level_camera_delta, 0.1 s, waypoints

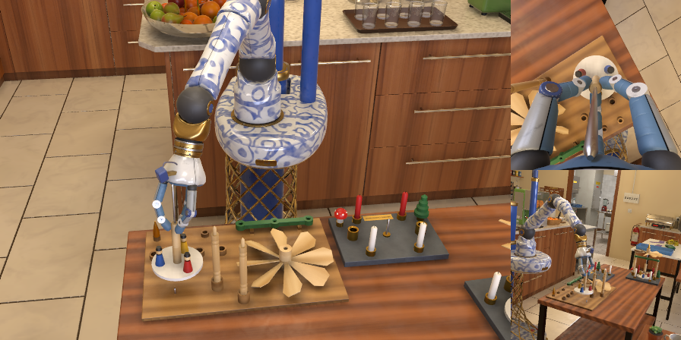R -166 731 943, -18 90 -39, -61 21 77, 13, tips 0 -15 146, 12 7 146, -13 7 146. Base. Camera 901, 0 53 84, 100 0 0

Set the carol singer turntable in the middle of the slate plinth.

R546480555501480502499t500522487i472483478m527485480 B500500500
